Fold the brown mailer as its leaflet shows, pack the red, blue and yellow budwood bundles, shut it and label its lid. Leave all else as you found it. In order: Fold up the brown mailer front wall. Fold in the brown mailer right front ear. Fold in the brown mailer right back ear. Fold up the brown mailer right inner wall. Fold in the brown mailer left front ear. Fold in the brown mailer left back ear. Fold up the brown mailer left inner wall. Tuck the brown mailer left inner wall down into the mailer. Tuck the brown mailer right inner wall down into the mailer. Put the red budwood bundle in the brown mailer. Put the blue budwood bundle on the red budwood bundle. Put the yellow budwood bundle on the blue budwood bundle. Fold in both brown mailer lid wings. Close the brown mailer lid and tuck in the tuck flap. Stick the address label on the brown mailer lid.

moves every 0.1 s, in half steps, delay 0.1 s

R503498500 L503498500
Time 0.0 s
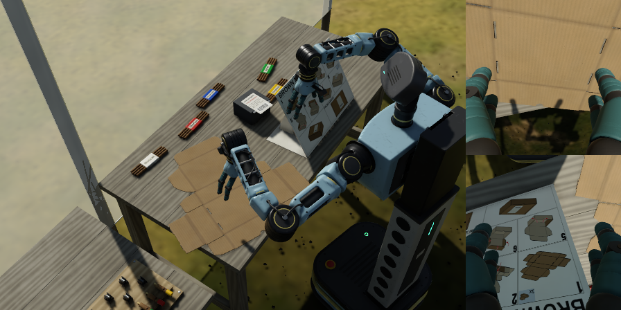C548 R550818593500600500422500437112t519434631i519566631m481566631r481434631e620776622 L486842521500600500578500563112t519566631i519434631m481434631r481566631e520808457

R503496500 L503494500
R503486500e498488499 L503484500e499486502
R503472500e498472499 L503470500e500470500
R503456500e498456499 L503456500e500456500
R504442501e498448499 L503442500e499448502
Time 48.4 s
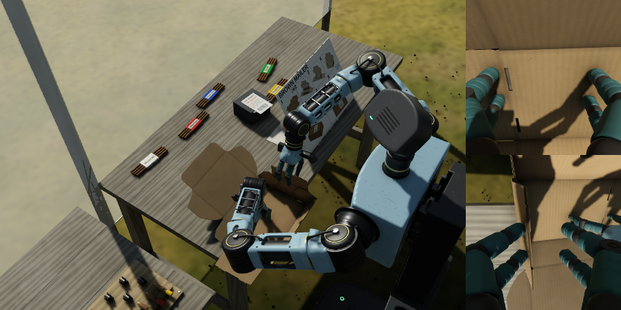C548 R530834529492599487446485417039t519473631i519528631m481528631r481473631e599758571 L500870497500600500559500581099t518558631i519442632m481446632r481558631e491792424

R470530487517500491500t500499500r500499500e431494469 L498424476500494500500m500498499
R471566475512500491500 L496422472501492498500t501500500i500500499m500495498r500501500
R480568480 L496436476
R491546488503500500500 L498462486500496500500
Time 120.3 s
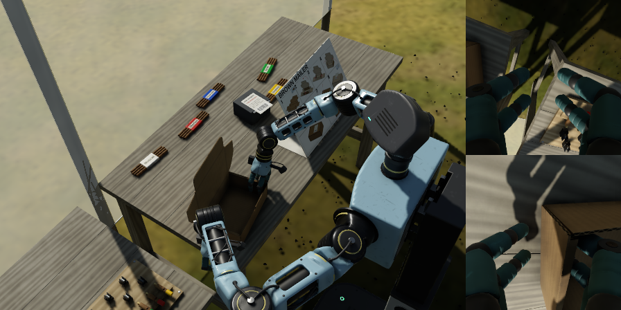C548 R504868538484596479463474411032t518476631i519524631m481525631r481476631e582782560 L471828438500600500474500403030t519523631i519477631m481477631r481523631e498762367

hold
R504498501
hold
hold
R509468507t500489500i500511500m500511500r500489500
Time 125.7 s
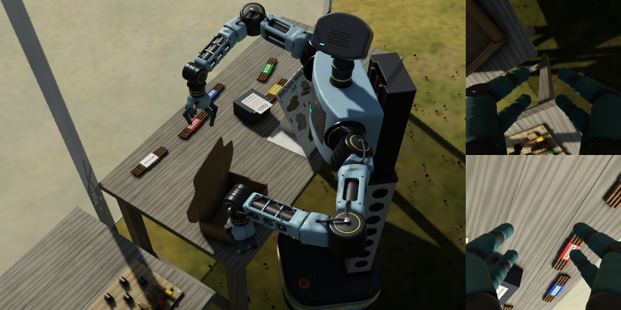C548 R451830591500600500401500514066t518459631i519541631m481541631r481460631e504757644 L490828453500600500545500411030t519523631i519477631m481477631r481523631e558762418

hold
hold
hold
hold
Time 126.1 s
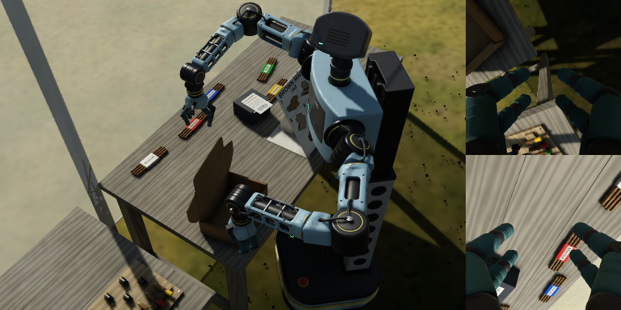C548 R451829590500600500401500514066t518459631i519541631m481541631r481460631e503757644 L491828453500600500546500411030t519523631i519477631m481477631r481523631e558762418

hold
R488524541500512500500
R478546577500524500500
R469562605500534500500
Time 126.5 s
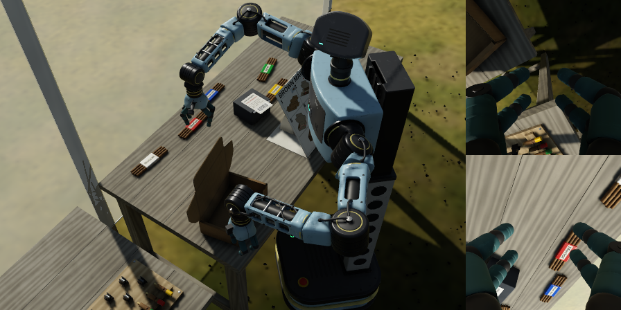C548 R449833596500600500402500520066t518459631i519541631m481541631r481460631e504759646 L490828453500600500546500411030t519523631i519477631m481477631r481523631e558762418

R468566612500536500500
R467568614500536503500e511524516
R467568614500536503500e510524513
R467568614502536501500
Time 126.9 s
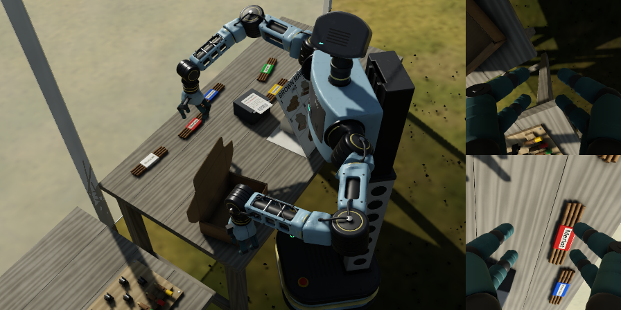C548 R443845615500600499408501540066t518459631i519541631m481541631r481460631e506764650 L490828453500600500546500411030t519523631i519477631m481477631r481523631e558762418

R469564608502536501500
R478544577502526501500
hold
hold
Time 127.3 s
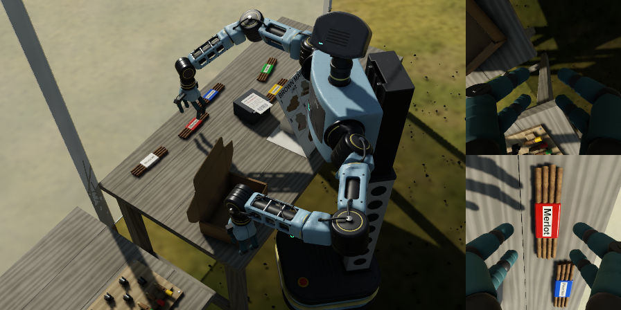C548 R439853630501600500416501555066t518459631i519541631m481541631r481460631e506768650 L490828453500600500546500411030t519523631i519477631m481477631r481523631e558762418

hold
hold
hold
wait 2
R501500498
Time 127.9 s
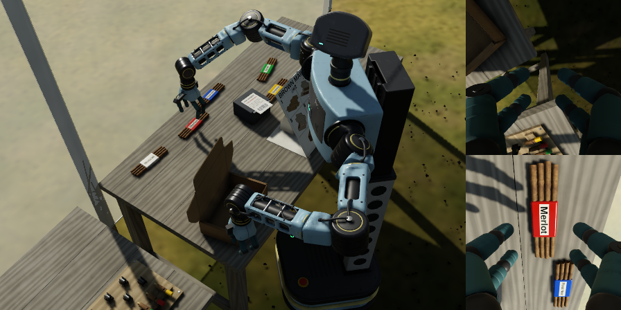C548 R438853630500600500417500555066t518459631i519541631m481541631r481460631e506768650 L490828453500600500546500411030t519523631i519477631m481477631r481523631e558762418

hold
hold
R501498498
hold
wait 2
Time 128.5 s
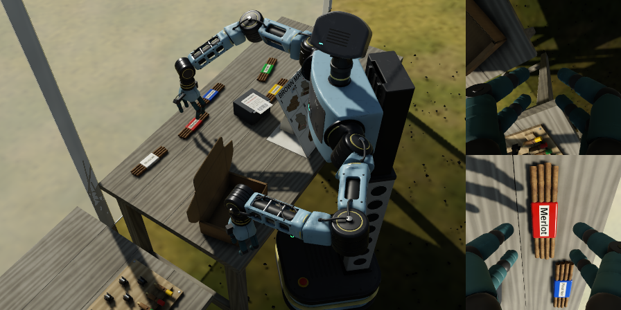C548 R438853630500600500417500555066t518459631i519541631m481541631r481460631e506768650 L490828453500600500546500411030t519523631i519477631m481477631r481523631e558762418

R503526500
R503552502500502500500
R503570502
R502568501
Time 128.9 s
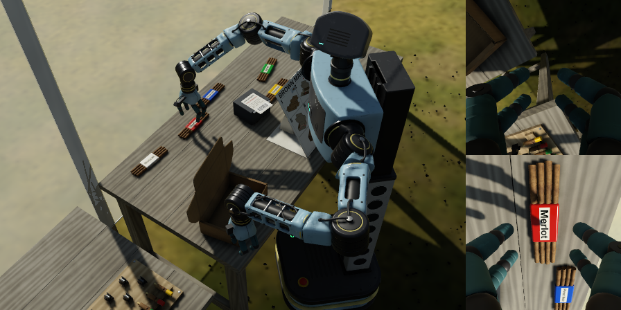C548 R438862630501600500417501556066t518459631i519541631m481541631r481460631e505772648 L490828453500600500546500411030t519523631i519477631m481477631r481523631e558762418

R502556501499502502500
R503544500
R503536500
R503530500e489512484
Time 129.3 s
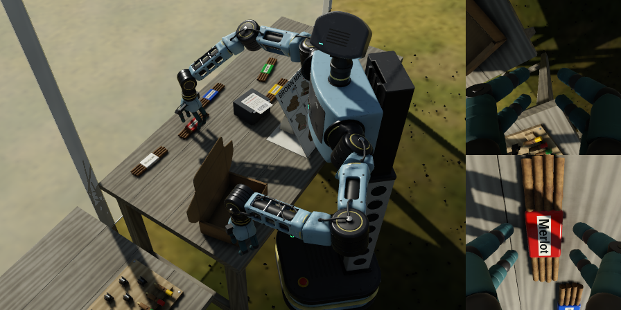C548 R438870630500600499417501556066t518459631i519541631m481541631r481460631e503776645 L490828453500600500546500411030t519523631i519477631m481477631r481523631e558762418

R503520500
hold
hold
hold
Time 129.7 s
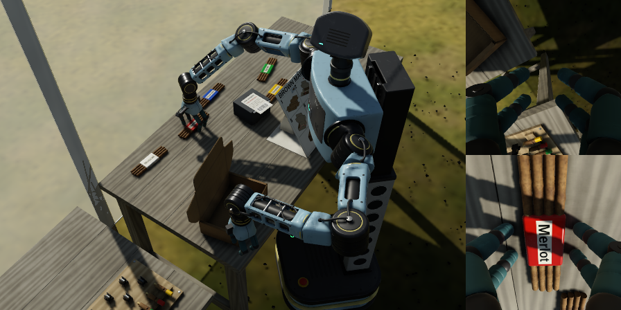C548 R438872630500600500417500556066t518459631i519541631m481541631r481460631e502777644 L491828453500600500546500411030t519523631i519477631m481477631r481523631e558762418

Rt500512500i500488500m500488500r500512500
hold
Rt500512500i500488500m500488500r500512500
Rt500507500i500489500m500488500r500511500
Rt500505500i500495500m500495500r500505500
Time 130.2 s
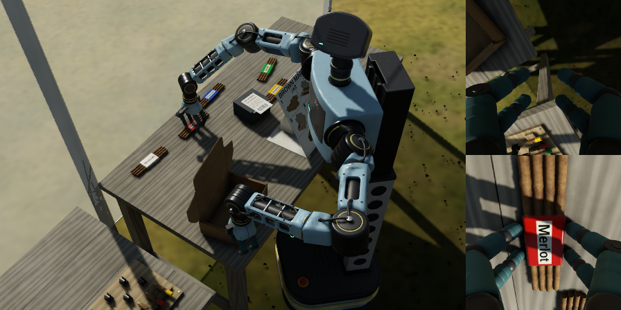C548 R438872630500600500417500556042t518472631i519529631m481531631r481471631e502777644 L490828453500600500546500411030t519523631i519477631m481477631r481523631e558762418

R502500501500500500500t501500500i500501500m500495500r500505500
Rt500505498i500493498m500493498r500507498
Rt500510497i500485496m500485496r500515496
Rt500514496i500478494m500479494r500521494
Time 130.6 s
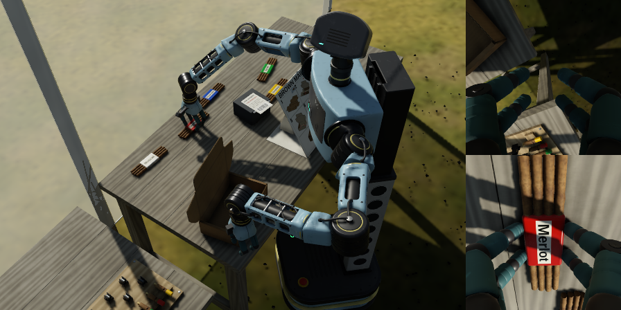C548 R438872630500600500417500556039t519473630i519528631m481528631r481474631e502777644 L490828453500600500546500411030t519523631i519477631m481477631r481523631e558762418

Rr500520494
R503500500
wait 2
R503476500
R503452500
R502422501
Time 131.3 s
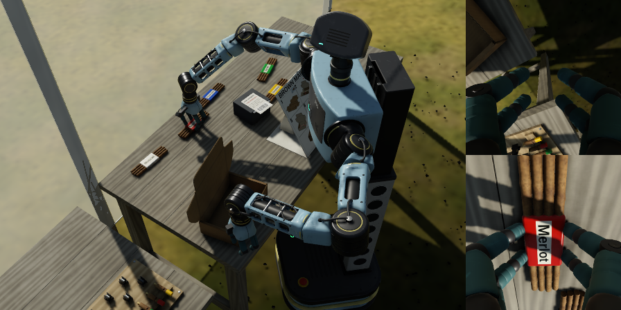C548 R438869630500600500417500556039t519473630i519528631m481528631r481474631e503775646 L490828453500600500546500411030t519523631i519477631m481477631r481523631e558762418

R507408498
R528414481
R554430461500498500500
R579456440
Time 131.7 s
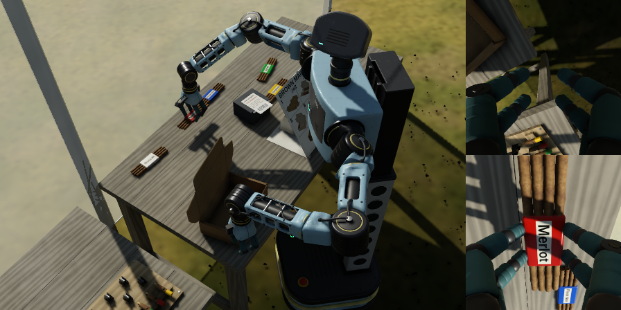C548 R442855627499600500417499556039t519473630i519528631m481528631r481474631e508768652 L490828453500600500546500411030t519523631i519477631m481477631r481523631e558762418

R595478427501496498500e532478530 Le497500500
R603492423500496497500e526488522
R607498421500496497500e521488516
R607500421498496499500
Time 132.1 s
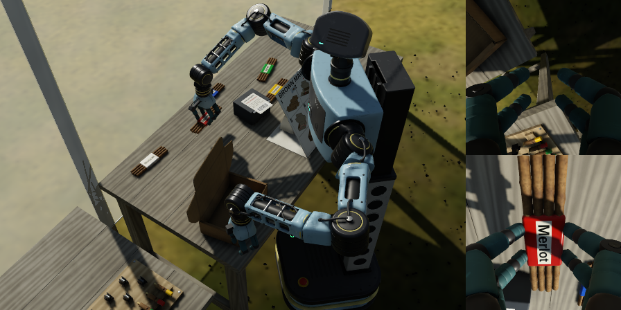C548 R458852614499600501416499554039t519473630i519528631m481528631r481474631e514765657 L490828453500600500546500411030t519523631i519477631m481477631r481523631e558763418

R610500421498496499500
R611500422498496499500
R610500424498496499500
R610500424498496499500
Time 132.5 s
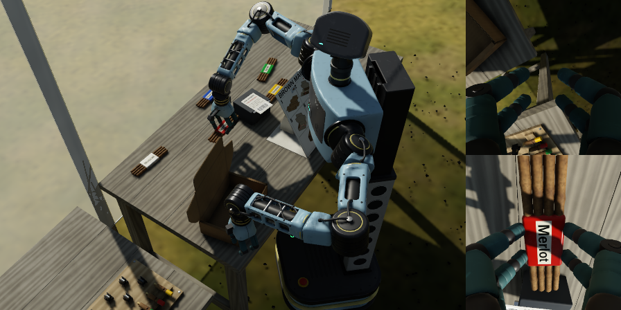C548 R479852599499600501415499552039t519473630i519528631m481528631r481474631e516765658 L490828453500600500546500411030t519523631i519477631m481477631r481523631e558763418

R609498422500496497500
R605496417500496497500e462502468
R600494413498496499500e450498456
R592490407498496499500
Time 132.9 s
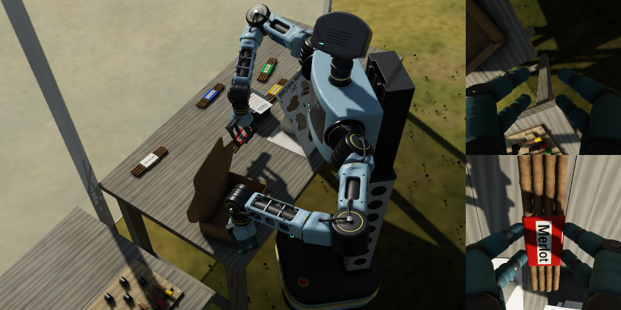C548 R494851586499600501413499550039t519473630i519528631m481528631r481474631e510766654 L490828453500600500546500411030t519523631i519477631m481477631r481523631e558763418

R585486401498496499500
R571480393498496499500
R556478386498496499500e426506387
R528478380498496499500e435502376
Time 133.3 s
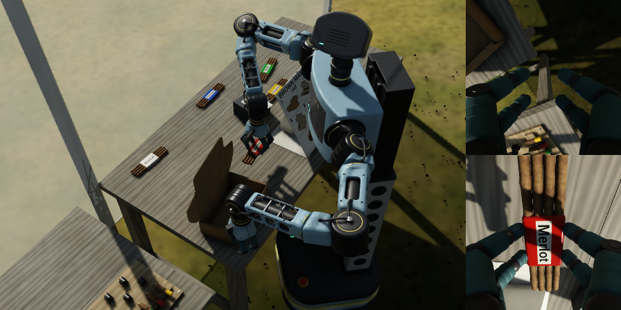C548 R507848565499600501412499548039t519473630i519528631m481528631r481474631e497766638 L490828453500600500546500411030t519523631i519477631m481477631r481523631e558763418

R503480376498494499500e447502375
R477484376e461504384
R458486378497496498500e474506394
R443488385497496498500e483508401
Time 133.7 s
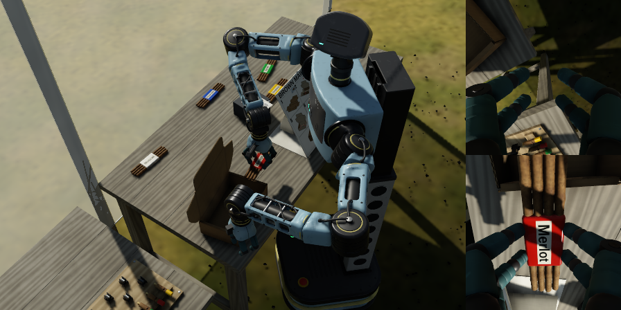C548 R503846544500600501411500545039t519473630i519528631m481528631r481474631e489767617 L490828453500600500546500411030t519523631i519477631m481477631r481523631e558762418

R435488388497496500500e490508409
R428490391497496500500e496506408
R427490392497496500500
R427490392497496500500
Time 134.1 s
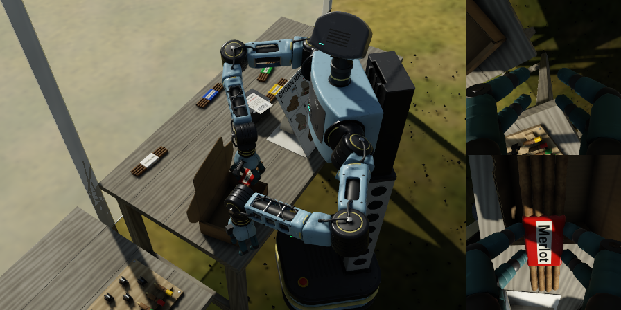C548 R490844525501600501410500543039t519473630i519528631m481528631r481474631e488768600 L490828453500600500546500411030t519523631i519477631m481477631r481523631e558763418

R432490399498496503500
R452492428
hold
hold
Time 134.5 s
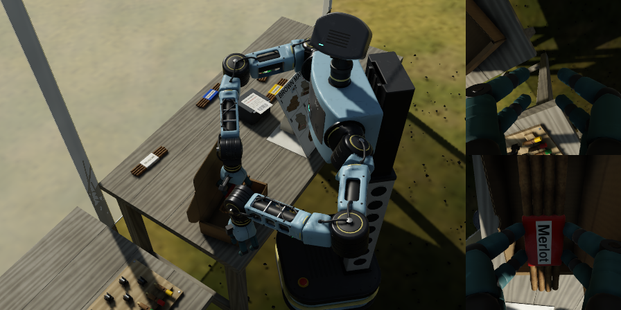C548 R483843513500600501409500542039t519473630i519528631m481528631r481474631e490770588 L490828453500600500546500411030t519523631i519477631m481477631r481523631e558763418

hold
hold
hold
hold
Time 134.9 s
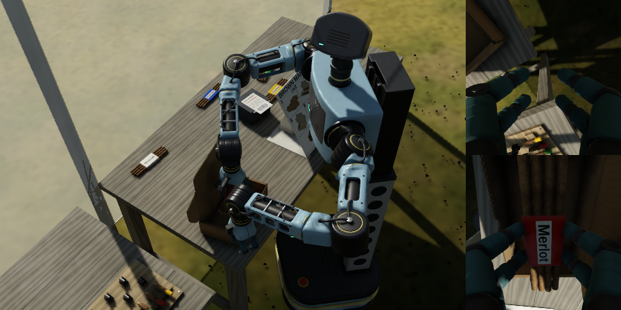C548 R482843513500600500409500542039t519473630i519528631m481528631r481474631e490770588 L490828453500600500546500411030t519523631i519477631m481477631r481523631e558763418

hold
R500500503
hold
hold
hold
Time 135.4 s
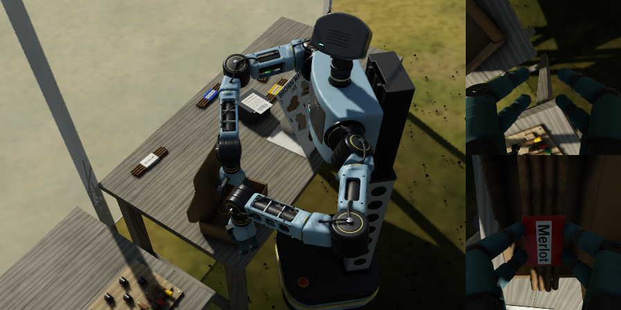C548 R482843513500600500409500542039t519473630i519528631m481528631r481474631e490770588 L490828453500600500546500411030t519523631i519477631m481477631r481523631e558763418

R502528504
R504558505
R504578505t499512497i501479494m501480494r501519494
R502584504
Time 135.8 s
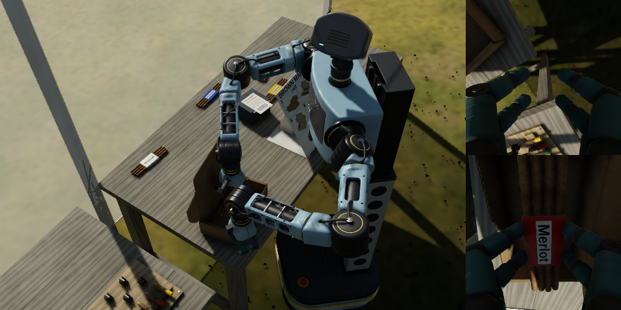C548 R482851514500600500409500542039t519473630i519528631m481528631r481474631e490775587 L490828453500600500546500411030t519523631i519477631m481477631r481523631e558763418

R502584501e512542484
R502582501e514538483
R502566501
R502550504
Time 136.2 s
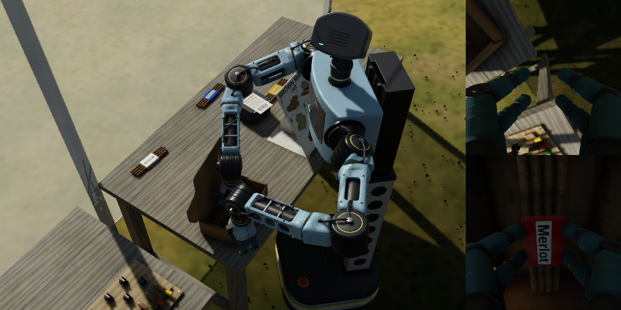C548 R482866514500600500409500542039t518473630i519528631m481528631r481474631e492782584 L490828453500600500546500411030t519523631i519477631m481477631r481523631e558763418

R502534504
R500524503
R502516501
hold
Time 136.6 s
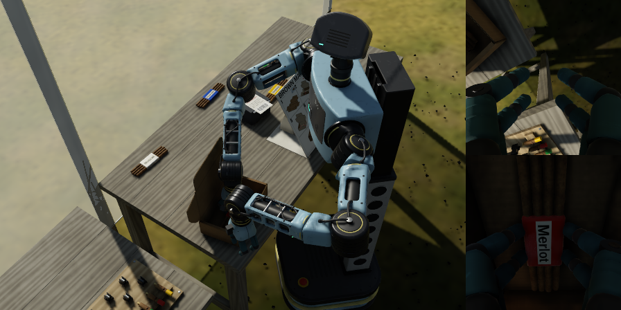C548 R482871514500600500409500542039t518473630i519528631m481528631r481474631e493785583 L490828453500600500546500411030t519523631i519477631m481477631r481523631e558763418

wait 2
Rt500509498i501484496m501485496r501515496
Rt500503500i500495499m500495499r500505499
Rt500499500i500501500m500501500r500499500
Rt500497500i500503500m500503500r500497500
Rt500495500i500505500m500505500r500495500
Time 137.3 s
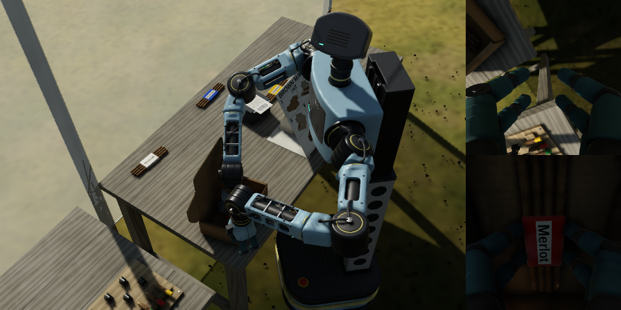C548 R482871514500600500409500542043t518471631i519530631m481531631r481472631e493785583 L490828453500600500546500411030t519523631i519477631m481477631r481523631e558763418

Rt500493500i500506500m500506500r500492500
Rm500504500r500492500
Ri500503500r500495500
Ri500501500r500498500
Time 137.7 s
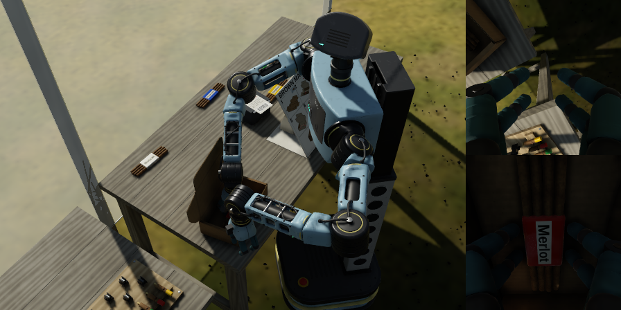C548 R482871514500600500409500542054t518465631i519535631m481535631r481465631e493785583 L490828453500600500546500411030t519523631i519477631m481477631r481523631e558763418

Rt501500500
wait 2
R500466503t500494500i500506500m500506500r500494500
R502430504
R502396504e482444516
R507380508e482434526
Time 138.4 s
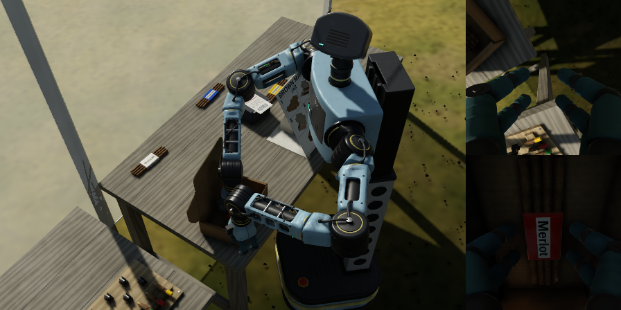C548 R482864514499600500409500542063t519460631i519539631m481539631r481460631e491780585 L490828453500600500546500411030t519523631i519477631m481477631r481523631e558763418

R516380528e481432541
R531388552501502498500e482436559
R545404576e483442581
R553418592e490448591 Le496498502
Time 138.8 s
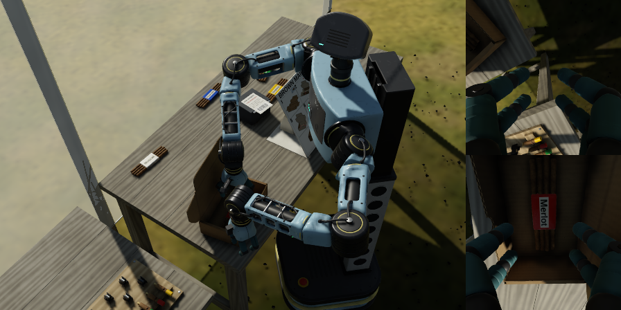C548 R486842521499600499410499543066t519459631i519541631m481541631r481459631e488768595 L490828453500600500546500411030t519523631i519477631m481477631r481523631e558763418

R558428601501502498500
R560430605501504498500
R556434610
R548440614
